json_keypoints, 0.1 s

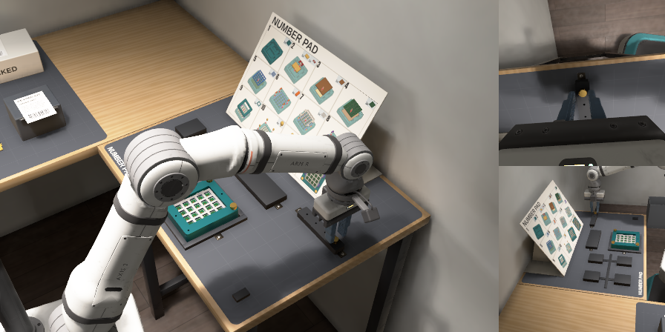R 603 25 42, 0 0 -100, -98 -19 0, 23. Camera 134 -634 985, 27 67 -69, 93 -38 0
{"arm": {"points": [603.1, 24.6, 162.1, 623.9, 29.2, 42.0, 581.3, 20.9, 42.1]}}

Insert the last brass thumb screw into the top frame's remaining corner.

{"arm": {"points": [603.7, 25.7, 157.8, 624.1, 29.3, 37.7, 581.5, 21.1, 38.0]}}
